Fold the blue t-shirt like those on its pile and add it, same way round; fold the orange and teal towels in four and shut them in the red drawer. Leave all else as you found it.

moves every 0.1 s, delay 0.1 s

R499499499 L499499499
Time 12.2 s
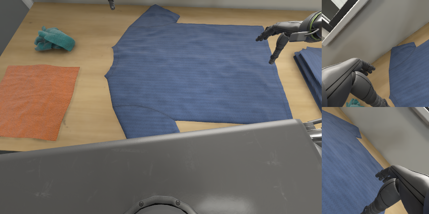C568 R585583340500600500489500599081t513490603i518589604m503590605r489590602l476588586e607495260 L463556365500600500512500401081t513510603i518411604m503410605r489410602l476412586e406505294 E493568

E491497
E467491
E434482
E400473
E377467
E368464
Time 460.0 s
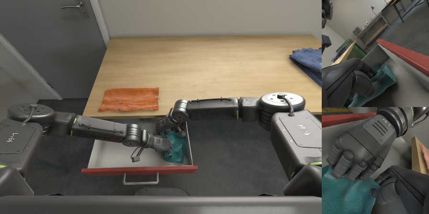C554 R502655324520598499402520501000t513538601i517551606m502547606r489541602l477542592e579575304 L501655302520598500402520501000t517462601i521449606m504451605r489454603l477455592e406579299 E500554

R471509500501500496500 L472510499500500496500
R475506500501500497500 L475507499500500497500
R480503499501500498500 L480504499500500498500
R488501499 L487502499
R494500499
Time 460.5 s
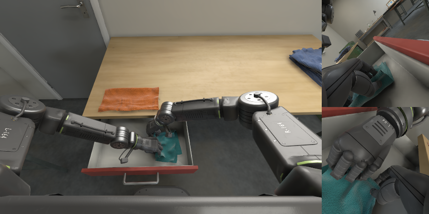C554 R491658324525597499403525501000t513538602i517551606m502547606r489541602l477542592e567578307 L491658302525597500403525501000t517462601i521449606m504451605r489454603l477455592e404572300 E500554

hold
hold
hold
Rt503522487i500479491m502491495r500502501l499502500 Lt500479488i496519492m500508496r500501499l499498500
R500500499t501504498i501494497m502503499r500508501l498509502 Lt497497498i497505497m500497499r500492500l498491501
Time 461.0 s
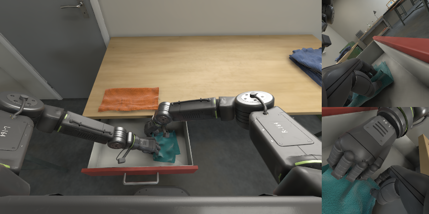C554 R490658324525597500403525501000t513538602i517551606m502547606r489541602l477542592e565578307 L489659303525597500403525501000t517462601i520449606m504451605r489454603l477455592e403570301 E500554

Rt499481503i501511499m501514499r499524501l498520501 Lt496519503i498489500m500485500r500483500l498480501
R499500499t499473503i501516499m501518499r500523499l500522500 L500499499t497527503i500484499m500482500r500480499l499479500
R499499499t499471503i500519500m500516500r501517499 Lt498529503i500482500m500485500r501486499l501485499
R499499499500500499500t500485501i500510500m500510500r501509499l501509499 L499499499500500499500t499515501i500491500r501492499
Rt500495500i500503500m500504500r500504500l502506499 Lt500505500l501496499
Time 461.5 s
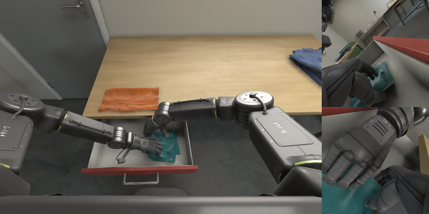C554 R489659324525597500403525501042t513512605i517567605m503566605r490566602l475566593e565578307 L489659302525597500403525501043t513488605i518432605m504433605r489434602l476432593e403570301 E500554

R499499499 Ll501498499
Lt500499500i500501500r500499500
hold
L500500498
R500500499
L500499498500499500500
L500499499
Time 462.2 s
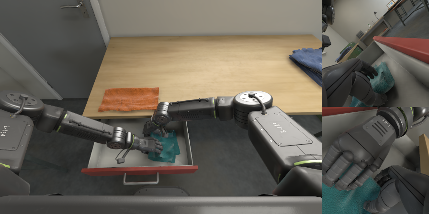C554 R489658324526596500404526501046t513510605i517568605m503568605r489569603l477571592e564578308 L489659302526596500404526501045t513490605i518432605m504432605r490431602l477430592e403570301 E500554

R500499499
hold
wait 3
R501500500 L502500499
R502500500
hold
